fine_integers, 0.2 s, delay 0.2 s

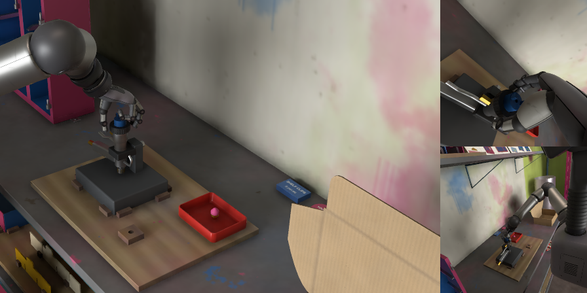R 490 -137 187, -1 0 -100, 98 -21 -1, 56, tips 12 5 105, 20 73 106, 5 74 105, -8 34 55. Base. Camera -291 -1358 1003, 57 64 -51, 76 -64 4
48983,-13691,18706,-24355,-19782,135,5568,1236,504,10464,1998,7314,10556,508,7350,10541,-794,3355,5525,0,0,0

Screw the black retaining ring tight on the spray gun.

48998,-13610,18773,-17589,-26022,90,3410,1292,1742,10421,1950,6507,10562,506,6452,10501,-842,3366,5476,-4,-5,-4
